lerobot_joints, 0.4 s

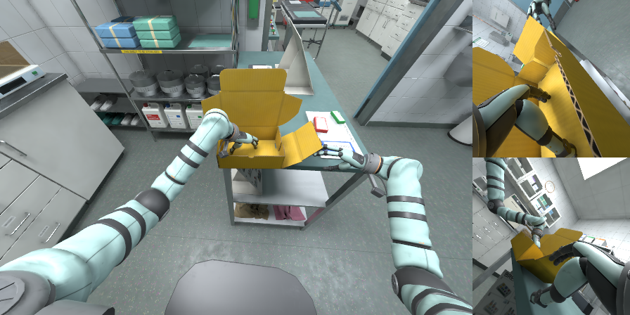R joints 24 29 13 86 135 -96 -42, 503 -239 911, 25 70 -67, 22 63 74, 63, tips 13 2 104, 18 77 105, 3 77 105. L joints 49 13 -20 88 67 -96 -2, 565 33 872, 20 8 -98, -41 91 -1, 81, tips 12 10 102, 18 -90 103, 4 -93 105. Torso joints 226. Base. Camera 146 8 1344, 62 8 -78, 11 -99 -2
{"right_j1.pos": 24.3, "right_j2.pos": 28.9, "right_j3.pos": 13.4, "right_j4.pos": 86.1, "right_j5.pos": 135.0, "right_j6.pos": -95.8, "right_j7.pos": -42.1, "right_grip.pos": 78, "right_thumb_x.pos": 12.8, "right_thumb_y.pos": 1.8, "right_thumb_z.pos": 104.1, "right_index_x.pos": 17.8, "right_index_y.pos": 77.1, "right_index_z.pos": 105.3, "right_middle_x.pos": 3.0, "right_middle_y.pos": 77.4, "right_middle_z.pos": 104.8, "left_j1.pos": 48.7, "left_j2.pos": 13.4, "left_j3.pos": -20.0, "left_j4.pos": 88.4, "left_j5.pos": 67.0, "left_j6.pos": -95.5, "left_j7.pos": -2.5, "left_grip.pos": 100, "left_thumb_x.pos": 12.4, "left_thumb_y.pos": 10.5, "left_thumb_z.pos": 102.1, "left_index_x.pos": 17.7, "left_index_y.pos": -90.0, "left_index_z.pos": 103.5, "left_middle_x.pos": 3.9, "left_middle_y.pos": -93.4, "left_middle_z.pos": 104.6, "t1.pos": 226.4, "forward.pos": 0.0, "left.pos": 0.0, "turn_left.pos": 0.0}

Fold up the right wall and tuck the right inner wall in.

{"right_j1.pos": 40.0, "right_j2.pos": 31.4, "right_j3.pos": 2.7, "right_j4.pos": 76.5, "right_j5.pos": 141.8, "right_j6.pos": -103.4, "right_j7.pos": -37.1, "right_grip.pos": 79, "right_thumb_x.pos": 12.8, "right_thumb_y.pos": 1.8, "right_thumb_z.pos": 104.1, "right_index_x.pos": 17.7, "right_index_y.pos": 77.2, "right_index_z.pos": 105.3, "right_middle_x.pos": 2.4, "right_middle_y.pos": 78.7, "right_middle_z.pos": 105.6, "left_j1.pos": 47.8, "left_j2.pos": 13.3, "left_j3.pos": -20.0, "left_j4.pos": 87.9, "left_j5.pos": 66.7, "left_j6.pos": -94.1, "left_j7.pos": -3.9, "left_grip.pos": 93, "left_thumb_x.pos": 17.4, "left_thumb_y.pos": 6.4, "left_thumb_z.pos": 103.3, "left_index_x.pos": 17.7, "left_index_y.pos": -81.5, "left_index_z.pos": 105.2, "left_middle_x.pos": 4.9, "left_middle_y.pos": -89.2, "left_middle_z.pos": 105.6, "t1.pos": 225.7, "forward.pos": 0.0, "left.pos": 0.1, "turn_left.pos": 0.0}
